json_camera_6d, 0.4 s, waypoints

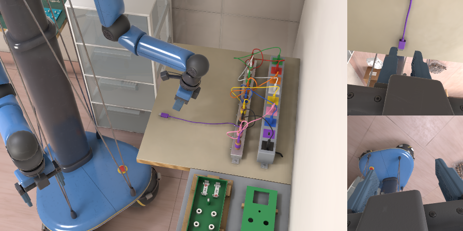R -368 215 1340, 4 63 78, -79 50 -37, 94. L 17 -43 1692, -27 53 81, -29 75 -59, 26. Base. Camera 1387, -3 -63 -78
{"right": {"position": [-0.368, 0.215, 1.340], "rotation": [0.615, 0.598, -0.514, -0.788, 0.495, -0.366], "gripper": 0.094}, "left": {"position": [0.017, -0.043, 1.692], "rotation": [0.917, 0.396, 0.048, -0.294, 0.752, -0.590], "gripper": 0.026}, "base": [0.000, 0.000, 0.000]}

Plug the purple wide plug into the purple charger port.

{"right": {"position": [-0.367, 0.215, 1.340], "rotation": [0.615, 0.598, -0.514, -0.788, 0.495, -0.366], "gripper": 0.094}, "left": {"position": [0.010, -0.027, 1.722], "rotation": [0.870, 0.470, 0.149, -0.303, 0.748, -0.591], "gripper": 0.026}, "base": [0.000, 0.000, 0.000]}
